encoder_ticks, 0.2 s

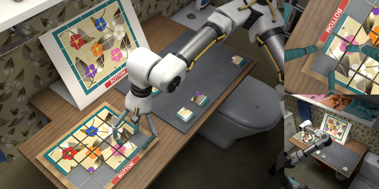R joints 127 39 -107 123 111 -70 85, 513 -44 56, 2 17 -98, 99 -10 0, 69, tips 0 -41 199, 36 21 200, -35 20 200. Torso joints 247. Base. Camera 204 388 859, 36 -56 -74, -84 -55 1
3491,2487,825,3450,3307,1257,3012,69,0,-41,199,36,21,200,-35,20,200,247,0,0,2048

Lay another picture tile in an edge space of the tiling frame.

3528,2588,806,3493,3323,1215,2956,69,0,-41,199,36,21,200,-36,21,200,245,0,0,2048
